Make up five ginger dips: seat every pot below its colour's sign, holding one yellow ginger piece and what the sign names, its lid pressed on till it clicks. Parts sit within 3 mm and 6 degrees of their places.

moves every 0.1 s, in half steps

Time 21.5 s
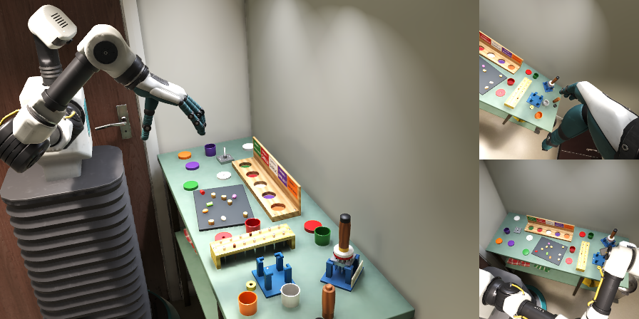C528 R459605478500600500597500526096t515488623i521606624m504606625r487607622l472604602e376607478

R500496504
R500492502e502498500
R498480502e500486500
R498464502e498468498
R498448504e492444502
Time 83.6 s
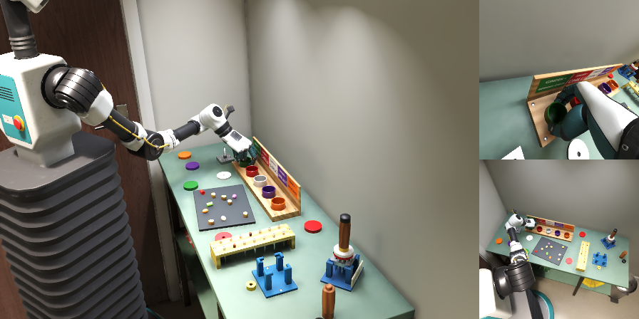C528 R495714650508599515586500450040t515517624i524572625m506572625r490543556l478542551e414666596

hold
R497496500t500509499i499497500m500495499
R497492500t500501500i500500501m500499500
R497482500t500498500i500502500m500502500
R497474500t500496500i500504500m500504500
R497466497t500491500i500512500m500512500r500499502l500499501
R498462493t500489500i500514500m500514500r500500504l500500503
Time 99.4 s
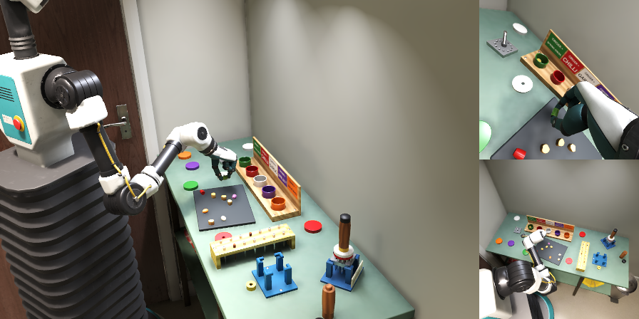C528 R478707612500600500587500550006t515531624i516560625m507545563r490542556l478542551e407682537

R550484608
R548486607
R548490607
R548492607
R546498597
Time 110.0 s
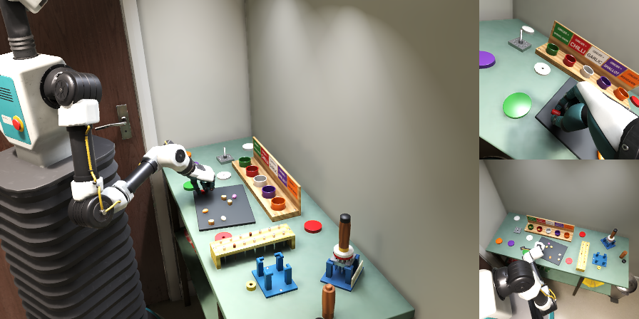C528 R456718603491598519591500542002t515534625i516560626m507543574r490540566l479539560e387681523

Rt501512496i502490496m500500497r500500497
R500496503500502500500m500500497r500500497l501500497
R500484503i502490497m500500497r500500497
R509470508500508500500i501490497m500500497r500500497l501500497
R527460518500518500500t501511496m500500497r500500497
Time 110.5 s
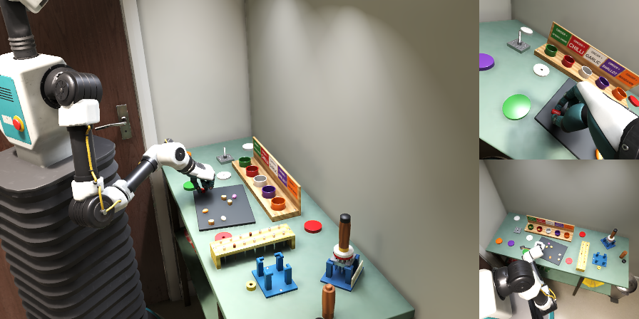C528 R456716603491598519591500541000t515536624i516559625m507544570r490540562l479539556e387682524

R549460532500528500500
R567466541500534500500m500500497r500500497l500500498
R579472546498538499500
R585478549498540499500
R585480549498540499500m500500497r500501498l500501498
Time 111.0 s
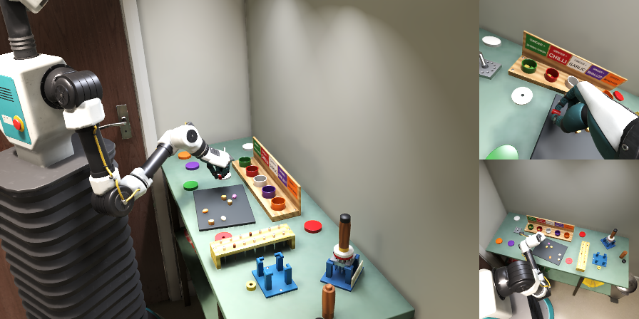C528 R474708613497598521599500512000t515536624i516559625m507544566r491540558l479539553e398685543

R582482549500540500500
R582484549500542500500
R583488547500540500500m500501499r499502499l500501499
R577496545498538499500
R567504539500534497500
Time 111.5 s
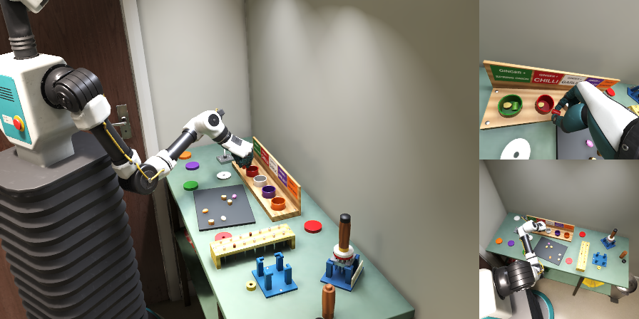C528 R496705625504598520597501477000t515536624i516559625m507545563r490542556l478541551e413679567

R545514528500526497500
R521520513
R503518503500506500500
R497510497
hold
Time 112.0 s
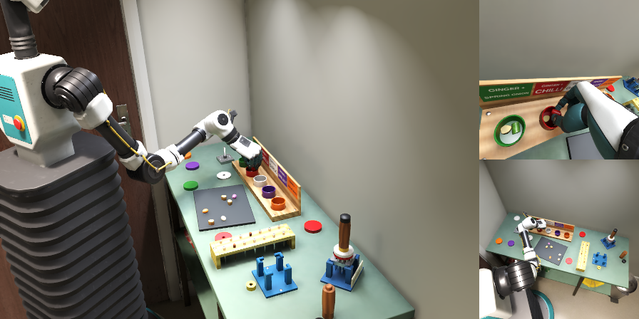C528 R502710628507598519594500465001t515536624i516559625m507545563r490542556l478541551e417676574

hold
R497496500t500505498i501495498
R497494500t500501500i500500501
Rt500498500i500502500
R497492500t500496500i499504500
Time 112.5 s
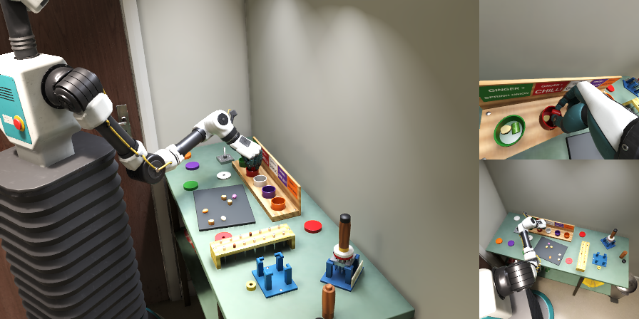C528 R502709628507598519594500465003t515535624i516561626m507545563r490542556l478541551e417676574

R497490500t500489500i499510499m500500502r500499502l500499501
R497486497t500488500i499511500m500500504r500497503l501497503
R493480489t500492500i500507500m500499504r500499506l500498505
R487476476497502500500i500502500m499499508r500500504
R473476451496504502500m499499507r500500503l500500502
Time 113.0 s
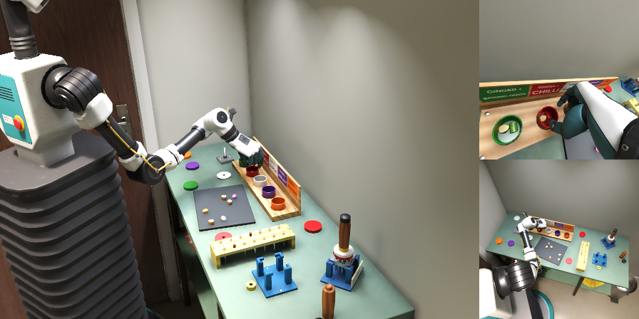C528 R501706626507598519594500465020t515523624i515571625m507544568r490540561l478539556e416677572

R462482428495504503500m500500502r500500502l501500502
R455490411493506502500m500500502r500500502
R453494404493506502500m500500502r500500502l501500502
R451496403492506503500r500500502l500500502
R451500403493506505500r500500502
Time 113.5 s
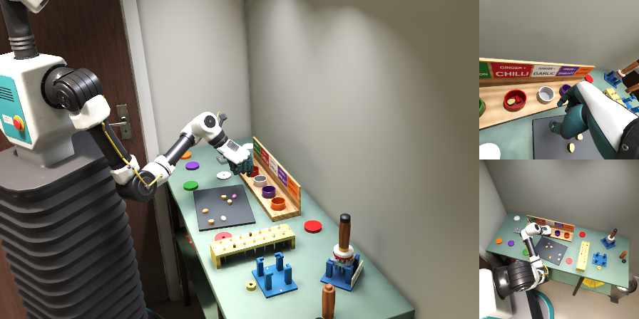C528 R491704605506599513592500460020t515523624i515571625m506543574r490540564l479539558e411682553

R453502404492506503500
R453504404492506503500
R451504406492506503500
R451504403492508503500
R453506404492508503500
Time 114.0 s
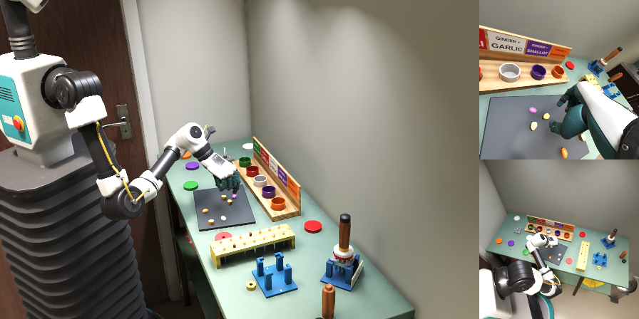C528 R479706580504600507589500455020t515523624i515571625m506543574r490540566l478539559e407680526

R453510407493506505500
R453514410493506505500
R456518416492506503500
R466522435
R478522458495504503500
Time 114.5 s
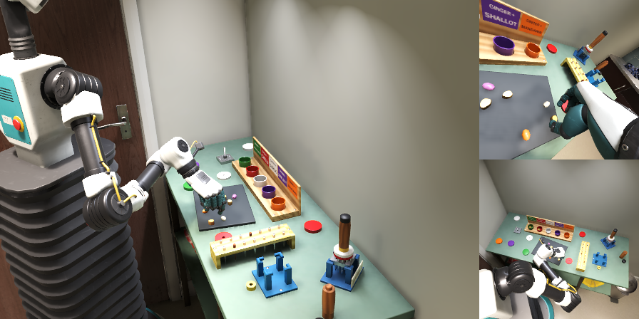C528 R468710557501600501587499451020t515523624i515571625m506543574r490540566l478539559e407665498

R490514481
hold
hold
R499498504
hold
hold
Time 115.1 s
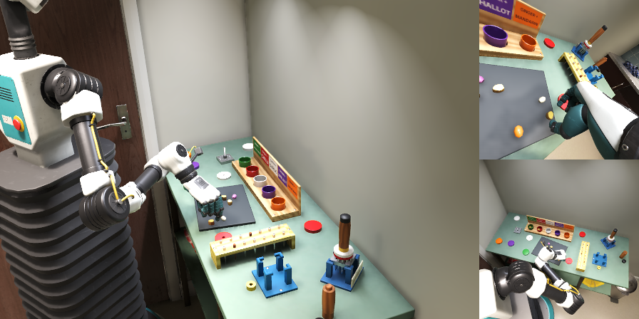C528 R467712555500600500586500450020t515523624i515571625m506543574r490540566l478539559e406663496

hold
hold
R499498504
hold
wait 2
R499516507t500504500i500495500
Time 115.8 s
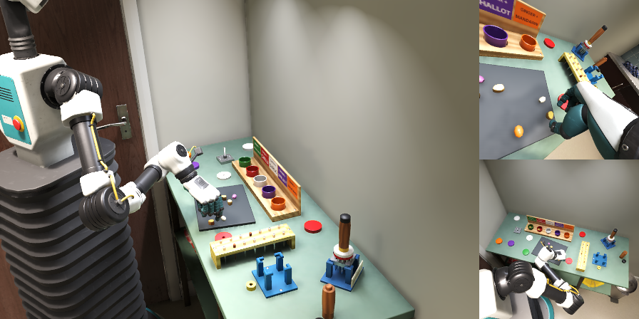C528 R467712555500600500586500450020t515523624i515571625m506543574r490540566l478539559e406663496

R498534509
R498532509t500504500i500495500
R499516504t500503500i500495500
Rt500503500i500495500
Rt500503500i501495500
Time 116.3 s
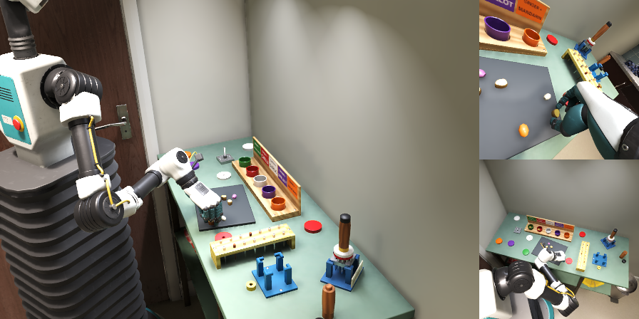C528 R467718555500600500586500450010t515529624i515564626m506543574r490540566l478539559e401668500

R500500503t500504500i501494500
Ri501494500
Rt500504500i501494500
Rt500504500i501493499
R497502503t500502499i500495498
